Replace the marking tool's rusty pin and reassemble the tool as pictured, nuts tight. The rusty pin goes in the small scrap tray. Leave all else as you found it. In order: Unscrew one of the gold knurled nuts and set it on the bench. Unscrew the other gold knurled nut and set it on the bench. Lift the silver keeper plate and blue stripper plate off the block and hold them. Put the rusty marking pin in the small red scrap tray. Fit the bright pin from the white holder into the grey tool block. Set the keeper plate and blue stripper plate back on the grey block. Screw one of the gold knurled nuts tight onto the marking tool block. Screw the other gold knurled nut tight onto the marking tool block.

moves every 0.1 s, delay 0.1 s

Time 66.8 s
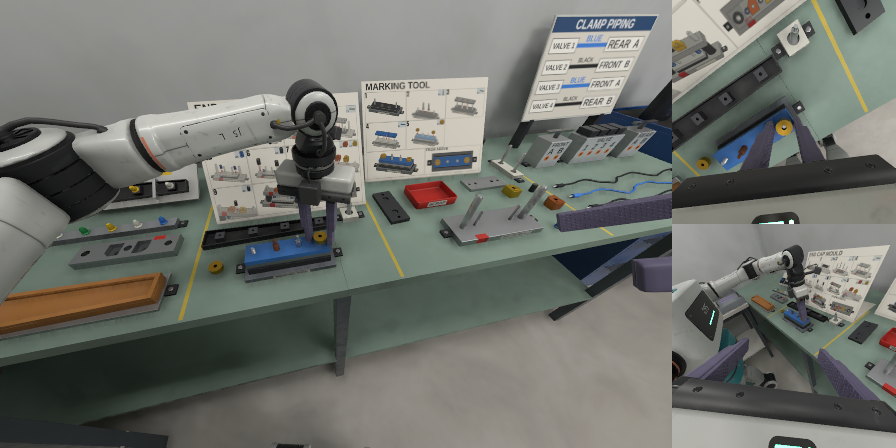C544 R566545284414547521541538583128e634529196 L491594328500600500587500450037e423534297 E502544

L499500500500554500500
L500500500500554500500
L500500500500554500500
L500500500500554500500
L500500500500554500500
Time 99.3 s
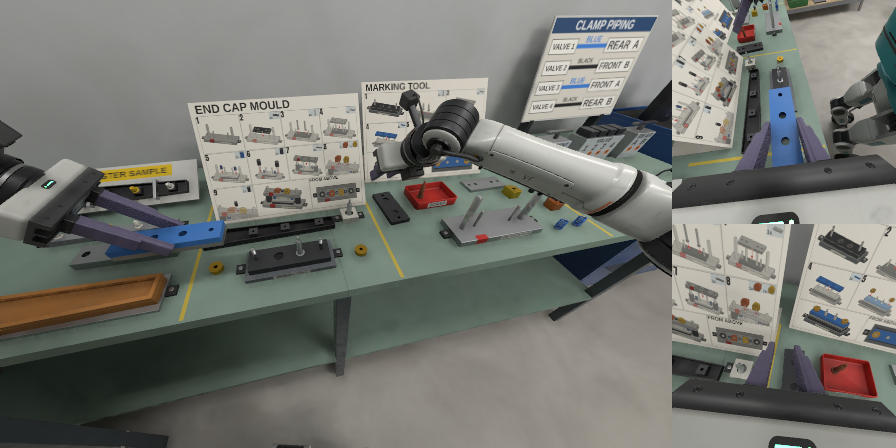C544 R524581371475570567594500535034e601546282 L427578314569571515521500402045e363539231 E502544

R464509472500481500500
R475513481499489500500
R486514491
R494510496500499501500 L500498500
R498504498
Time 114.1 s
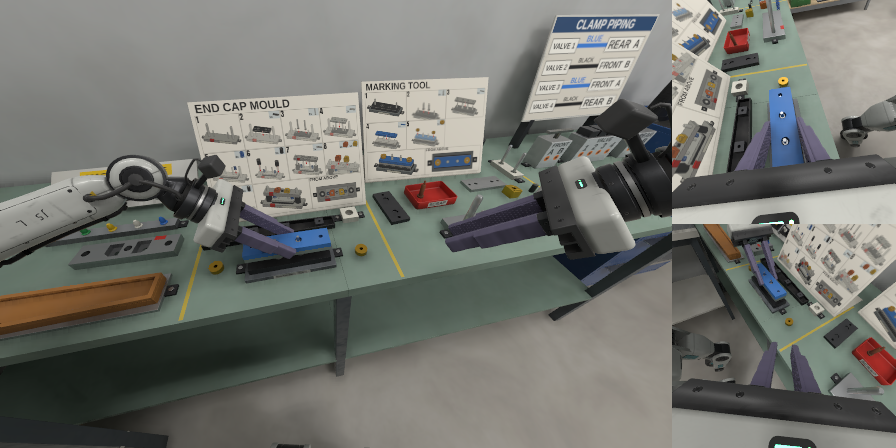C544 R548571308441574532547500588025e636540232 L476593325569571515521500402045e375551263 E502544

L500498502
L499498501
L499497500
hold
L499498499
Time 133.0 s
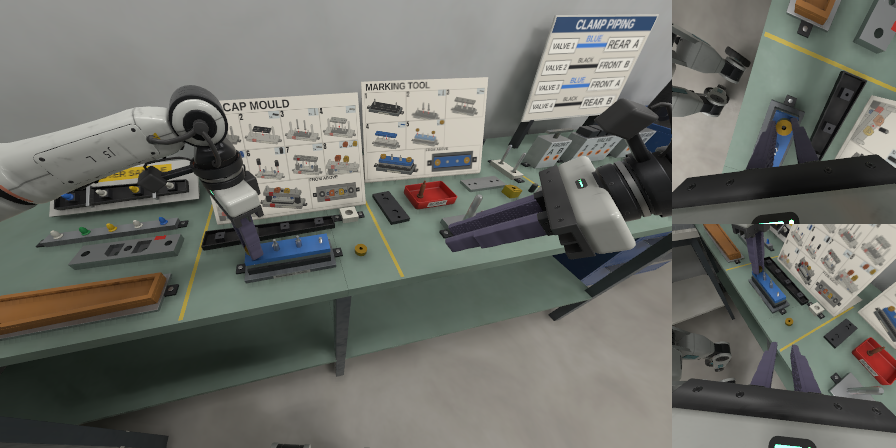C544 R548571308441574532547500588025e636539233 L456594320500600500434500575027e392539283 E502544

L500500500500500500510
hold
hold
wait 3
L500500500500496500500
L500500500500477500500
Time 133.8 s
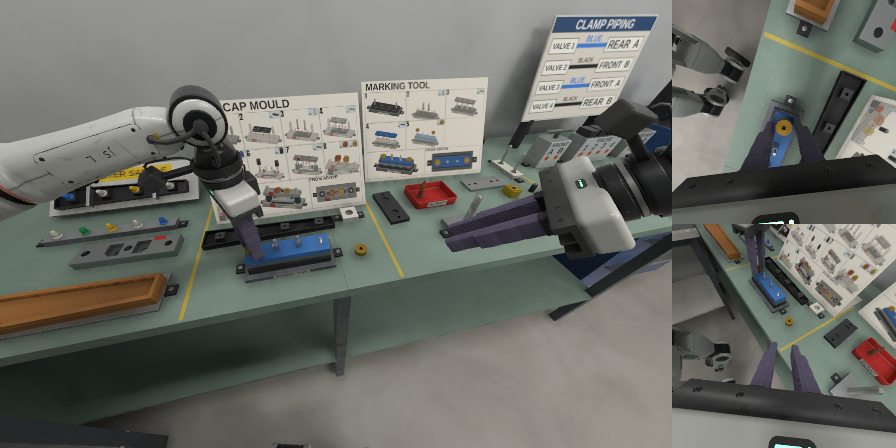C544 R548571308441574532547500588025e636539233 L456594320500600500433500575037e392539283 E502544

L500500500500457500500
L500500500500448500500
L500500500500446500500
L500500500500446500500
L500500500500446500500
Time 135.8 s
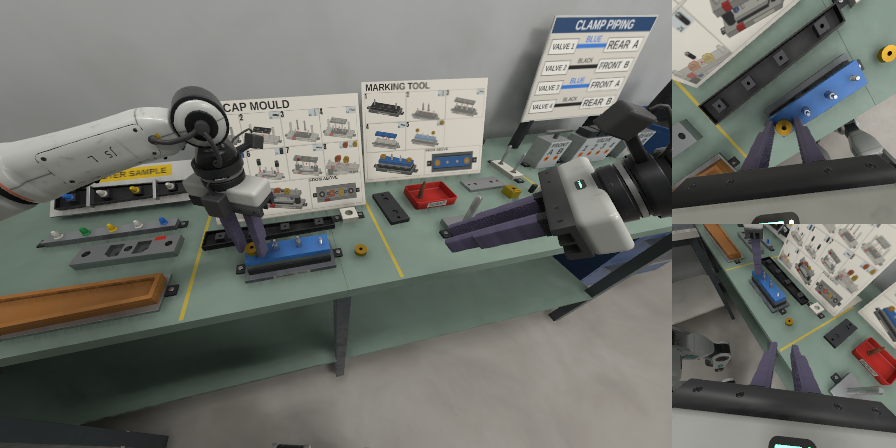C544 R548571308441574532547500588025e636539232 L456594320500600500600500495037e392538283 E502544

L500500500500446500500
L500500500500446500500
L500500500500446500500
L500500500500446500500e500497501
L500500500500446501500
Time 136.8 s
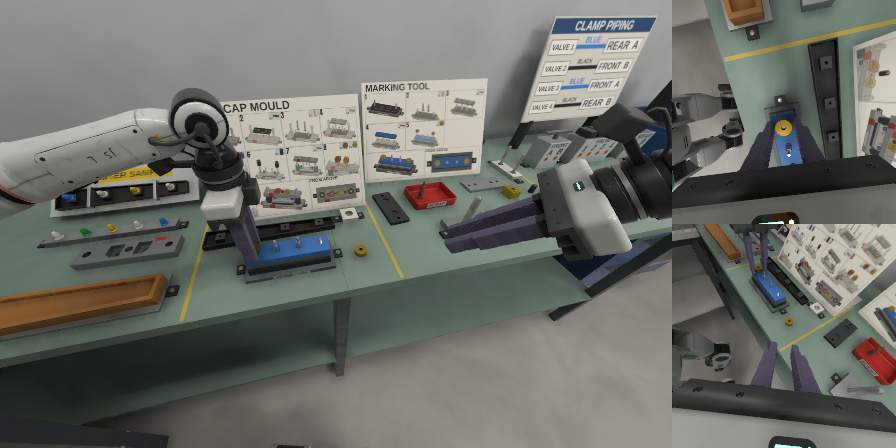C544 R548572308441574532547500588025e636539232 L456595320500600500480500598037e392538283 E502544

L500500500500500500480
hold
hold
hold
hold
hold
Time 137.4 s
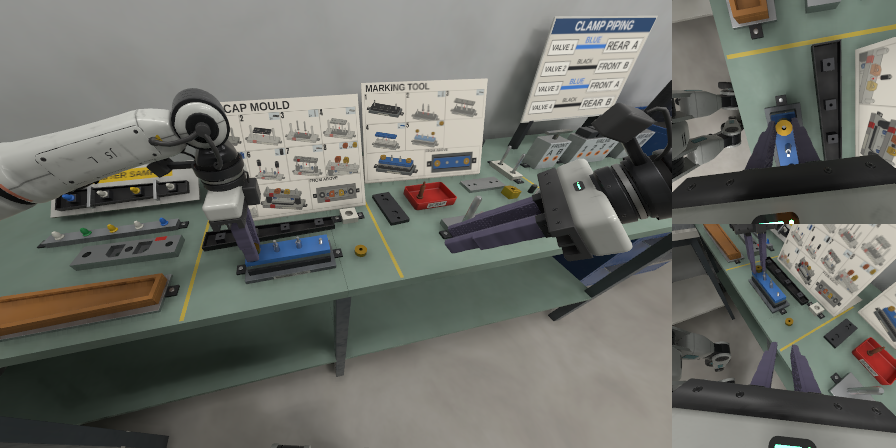C544 R548572308441574532547500588025e636539232 L456595320500600500480500598028e392538283 E502544

L500500500500504500500
L500500500500523500500
L500500500500543500500
L500500500500552500500
L500500500500554500500e499498500
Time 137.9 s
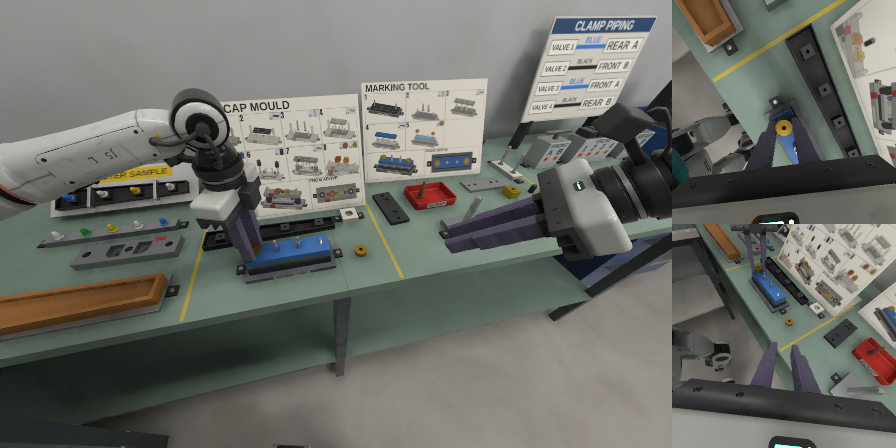C544 R548572308441574532547500588025e636539232 L456595320500600500534500594028e392539283 E502544

L500500500500554500500
L500500500500554500500
L500500500500554500500
L500500500500554500500
L500500500500554500500
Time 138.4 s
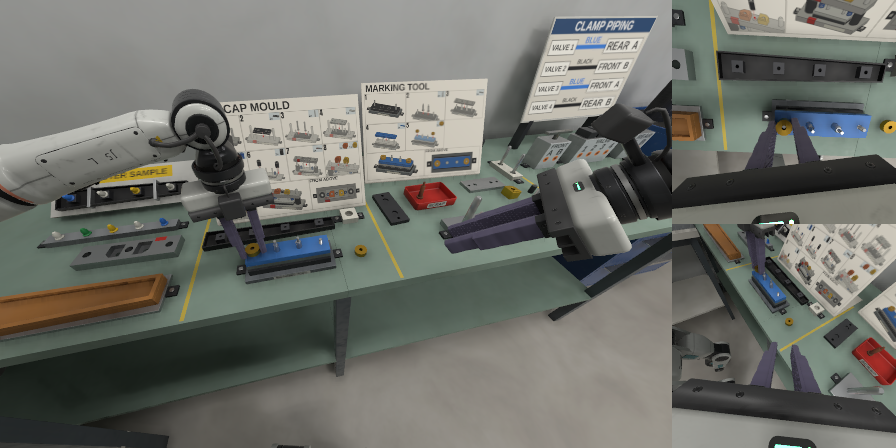C544 R548572308441574532547500588025e636540232 L456595320500600500598500520028e392539283 E502544

L500500500500554500500
L500500500500554500500
L500500500499554500500
L500500500499554500500
L500500500500554500500e499497500
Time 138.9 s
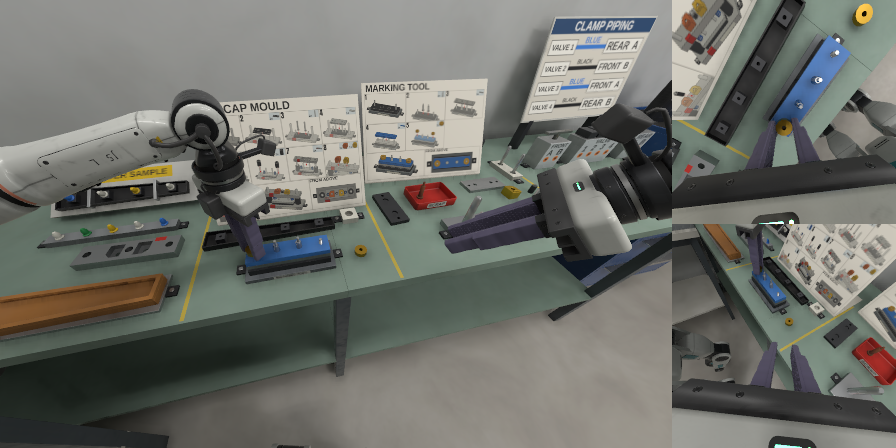C544 R548572308441574532547500588025e636540232 L456595320500600500568500426028e392540283 E502544

L500500500500554500500
L500500500500554500500
L500500500500555500500
L500500500500554500500
L500500500500554500500
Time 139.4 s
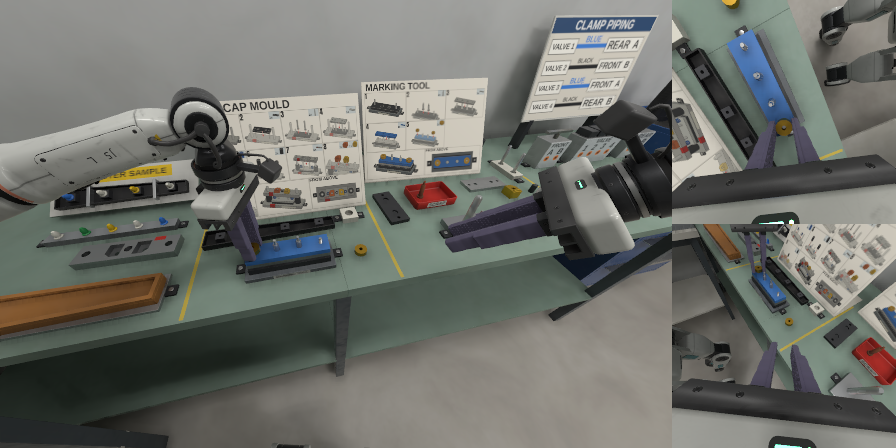C544 R548571308441574532547500588025e636539232 L456594320500600500472500404028e392539283 E502544

L500500500500554500500
L500500500500554500500
L500500500500554500500
L500500500500554500500e500498500
L500500500500554500500
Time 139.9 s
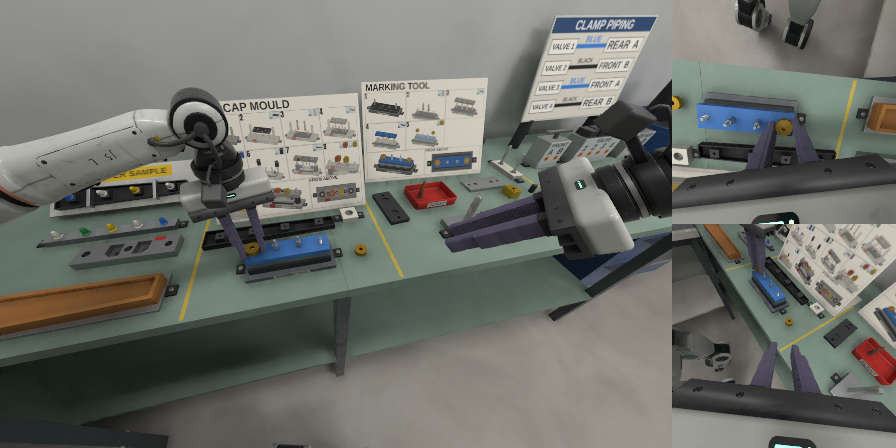C544 R548571308441574532547500588025e636539232 L456594320500600500401500485028e392539283 E502544

L500500500500554500500
L500500500500554500500
L500500500500554500500
L500500500500551500500
L500500500500532500500
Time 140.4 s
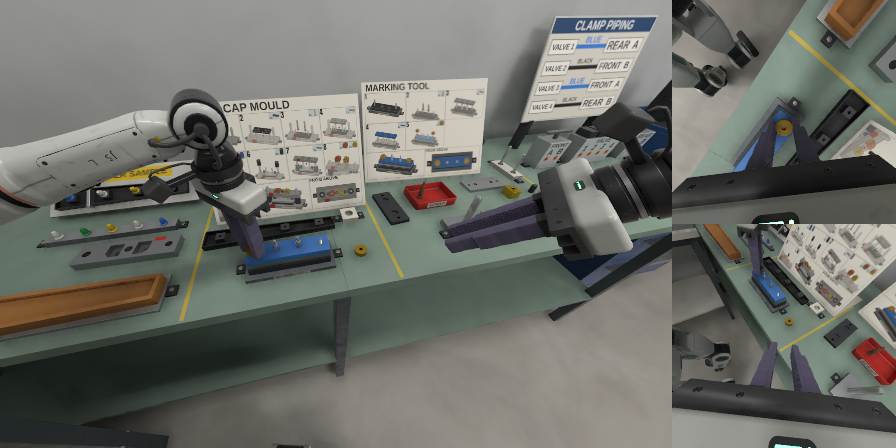C544 R548571308441574532547500588025e636539232 L456595320500600500427500568028e392540283 E502544

hold
hold
hold
L500500500500500500510
L500500500500500500508
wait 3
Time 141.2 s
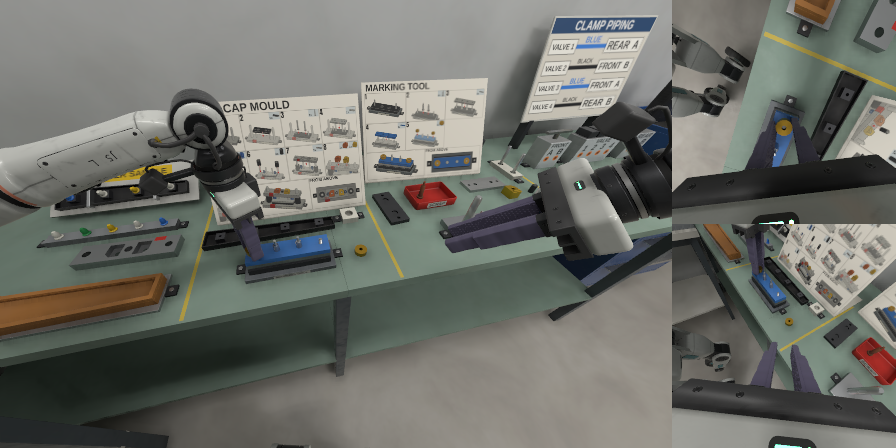C544 R548571308441574532547500588025e636539232 L456595320500600500434500575036e392540283 E502544

hold
L500500500500488500500
L500500500500466500500
L500500500500451500500e501496501
L500500500500447500500
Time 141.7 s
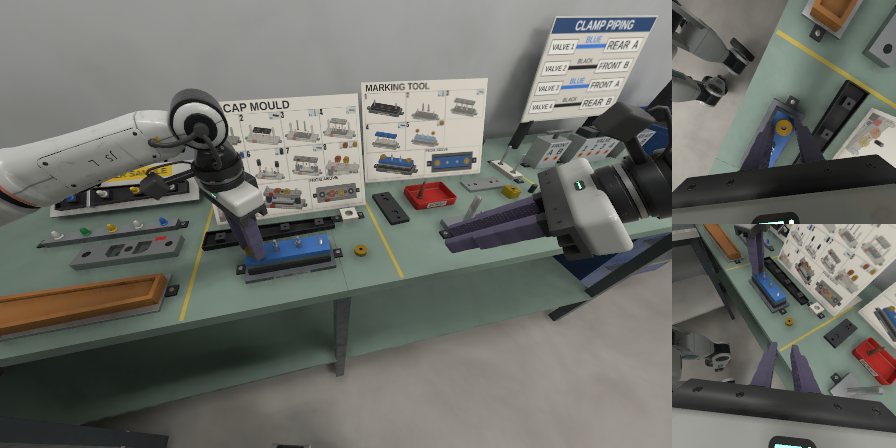C544 R548571308441574532547500588025e636540232 L456595320500600500413500549036e392540283 E502544

L500500500500446500500
L500500500500446500500
L500500500500446500500
L500500500500446500500
L500500500500446500500
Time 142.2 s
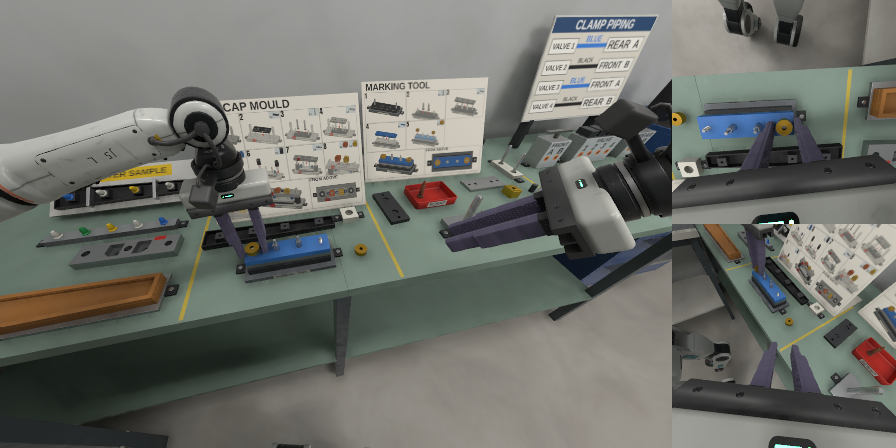C544 R548571308441574532547500588025e636539232 L456594320500600500413500451036e392539283 E502544

L500500500500446500500
L500500500500446499500e500497500
L500500500500446499500
L500500500500446500500
L500500500500446500500
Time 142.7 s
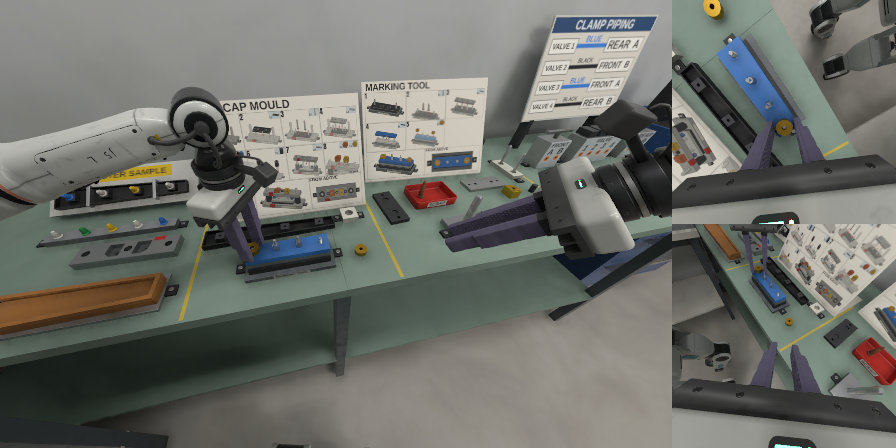C544 R548571308441574532547500588025e636539232 L456594320500600500498500400036e392539283 E502544

L500500500500446500500
L500500500500446500500
L500500500500446500500
L500500500500446500500e500496501
L500500500500446500500
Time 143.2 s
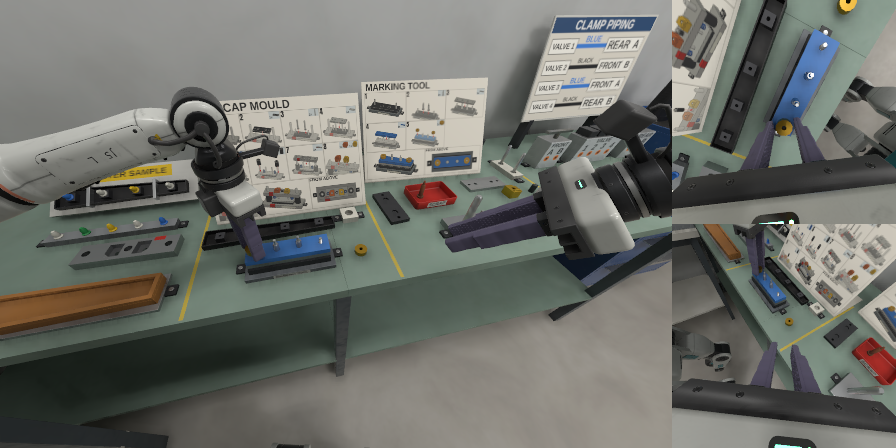C544 R548571308441574532547500588025e636539232 L456594320500600500584500446036e392538283 E502544

L500500500500446500500
L500500500500446500500
L500500500500446500500
L500500500500446500500
L500500500500446500500
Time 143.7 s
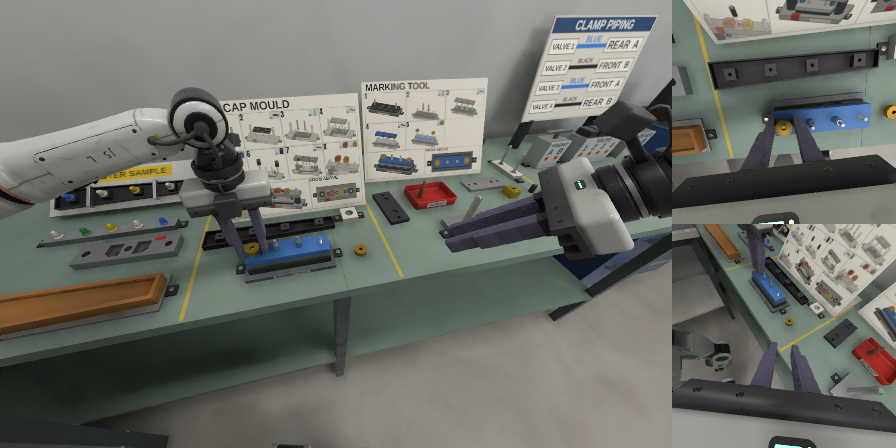C544 R548571308441574532547500588025e636539232 L456595320500600500589500545036e392539283 E502544

L500500500500446501500
L500500500500446501500e500497501
L500500500500446500500
L500500500500446500500
L500500500500458500500
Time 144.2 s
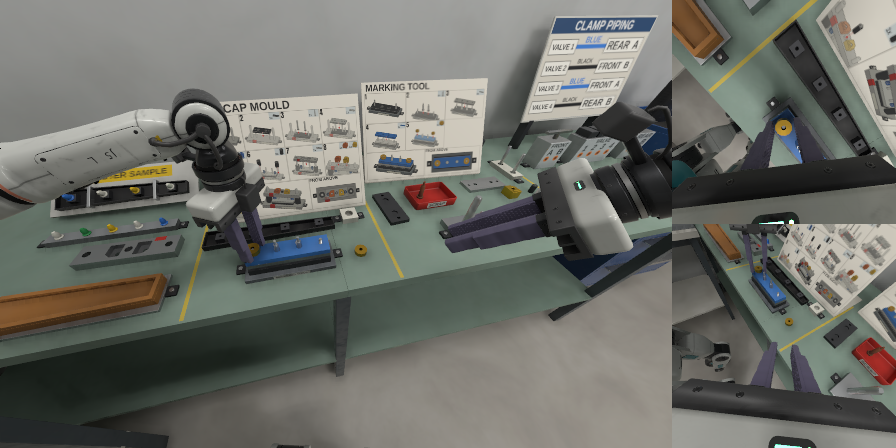C544 R548571308441574532547500588025e636539232 L456595320500600500508500600036e392538283 E502544

L500500500500480500500
hold
hold
L500500500500501500480
hold
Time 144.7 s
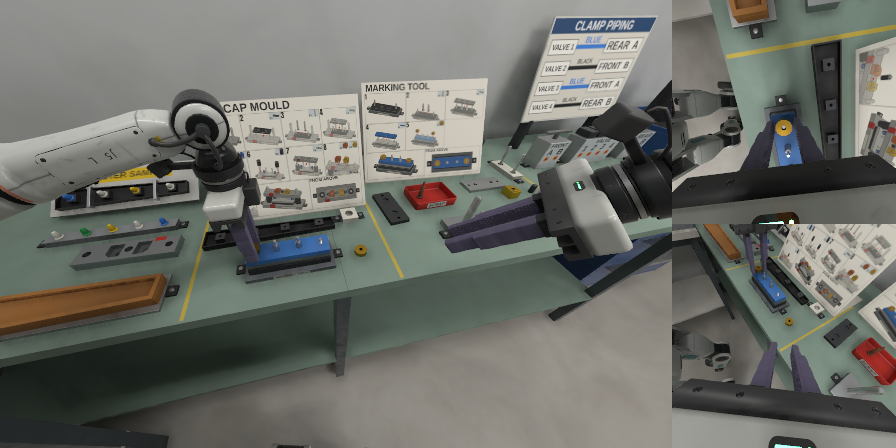C544 R548571308441574532547500588025e636539232 L456595320500600500480500598036e392538283 E502544

L500500500500500500500
hold
hold
hold
L500500500500512500500
L500500500500534500500
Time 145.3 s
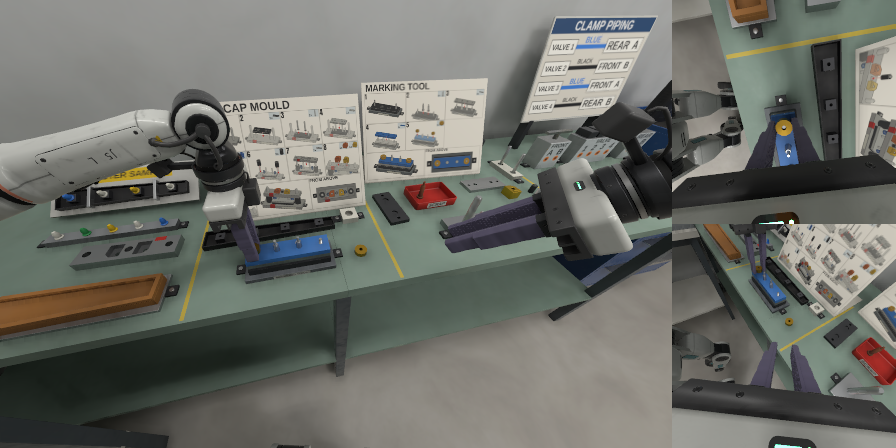C544 R548571308441574532547500588025e636539232 L456595320500600500482500598028e392539283 E502544

L500500500500549500500
L500500500500554500500
L500500500500554500500e499498500
L500500500500554500500
L500500500500554500500
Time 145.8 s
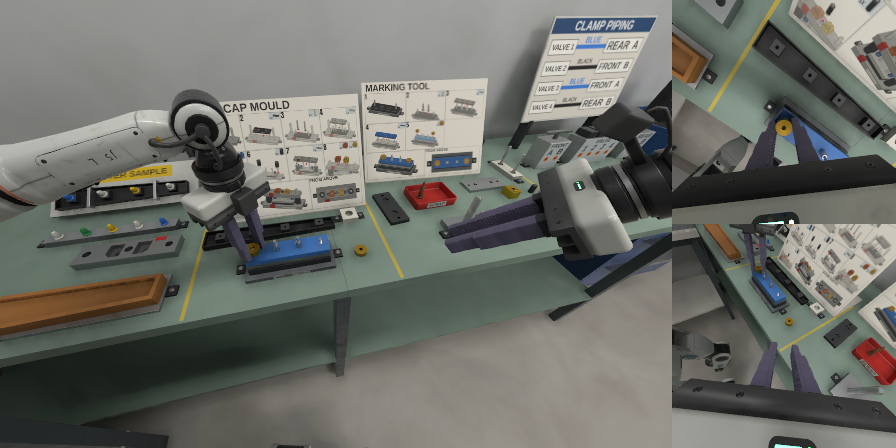C544 R548571308441574532547500588025e636540232 L456595320500600500568500573028e392538283 E502544

L500500500500554500500
L500500500500554500500
L500500500500554500500
L500500500500554500500
L500500500500554500500
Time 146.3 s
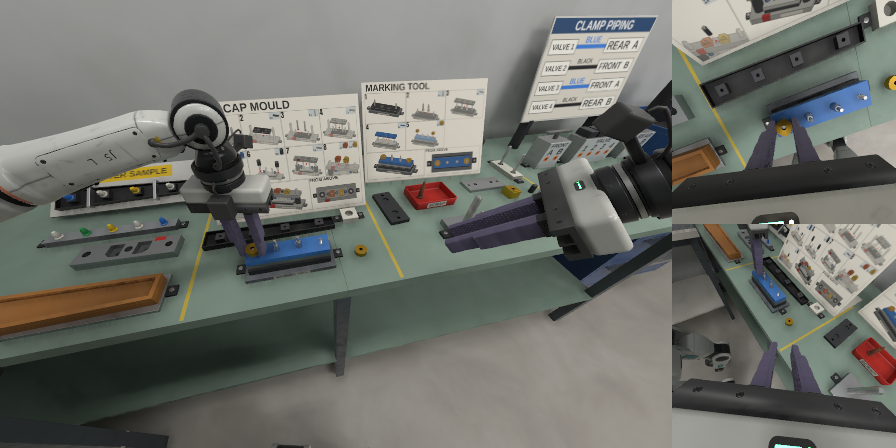C544 R548571308441574532547500588025e636539232 L456595320500600500598500479028e392539283 E502544

L500500500500554500500
L500500500500554500500e501497501
L500500500500554500500
L500500500500554500500
L500500500500554500500
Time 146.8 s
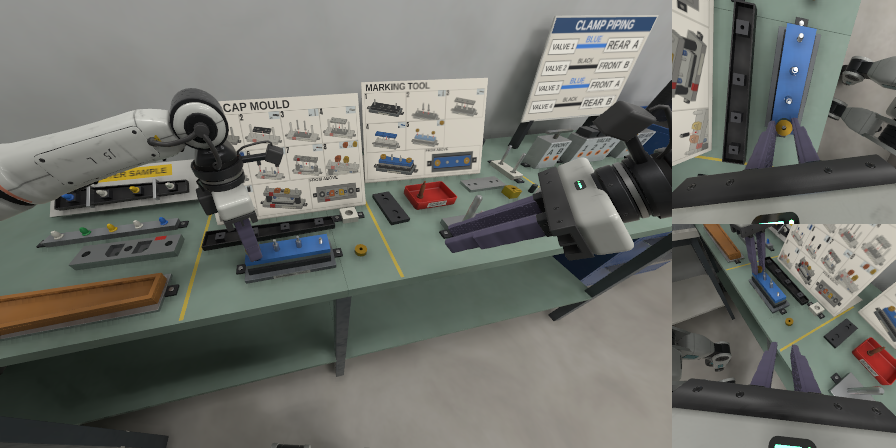C544 R548571308441574532547500588025e636539232 L456595320500600500533500405028e392539283 E502544

L500500500500554500500
L500500500500554500500
L500500500500554500500
L500500500500554500500
L500500500500555500500e501497501
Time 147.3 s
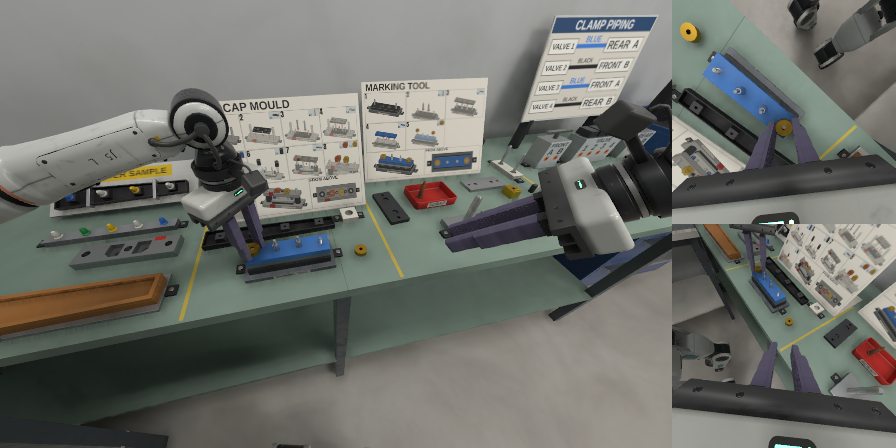C544 R548571308441574532547500588025e636539232 L456595320500600500436500423028e392540283 E502544

L500500500500555500500
L500500500500554500500
L500500500500554500500
L500500500500554500500
L500500500500554500500
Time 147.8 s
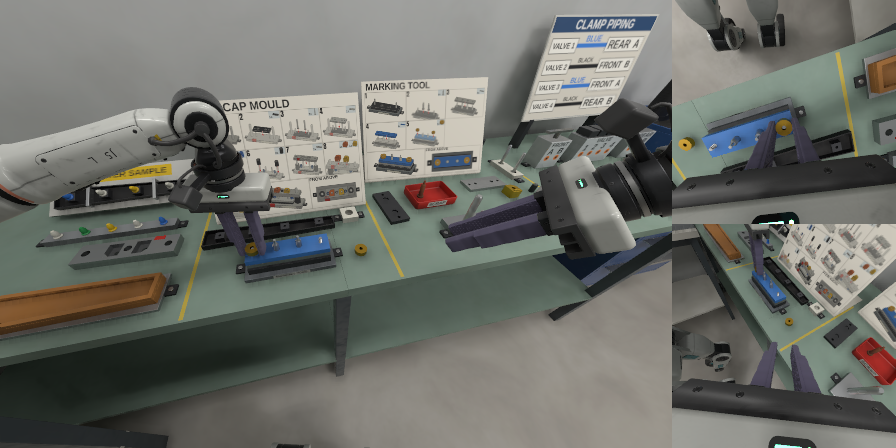C544 R548571308441574532547500588025e636539233 L456594320500600500401500516028e392539283 E502544

L500500500500554500500
L500500500500542500500
L500500500500520500500
hold
hold
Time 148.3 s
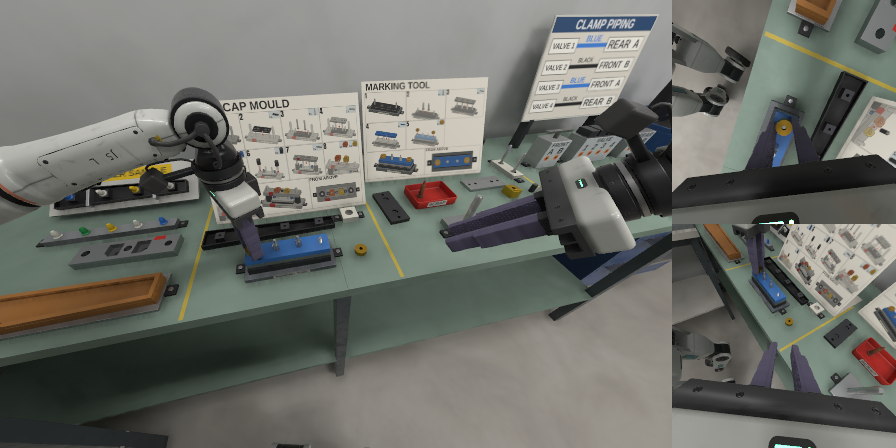C544 R548571308441574532547500588025e636539233 L456595320500600500434500575028e392540283 E502544

L500500500500500500510
L500500500500500500508
hold
hold
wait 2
L500500500500496500500
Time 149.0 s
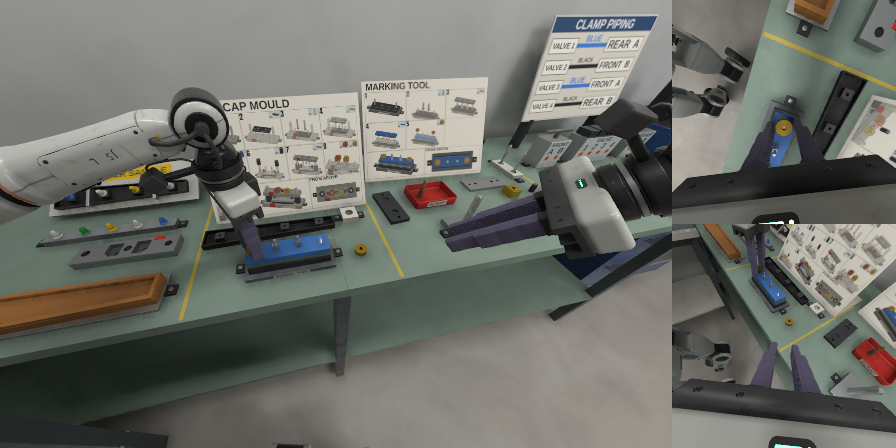C544 R548571308441574532547500588025e636539233 L456595320500600500434500575036e392540283 E502544

L500500500500477500500e500497500
L500500500500457500500
L500500500500448500500
L500501500500446500500
L500500500500446500500
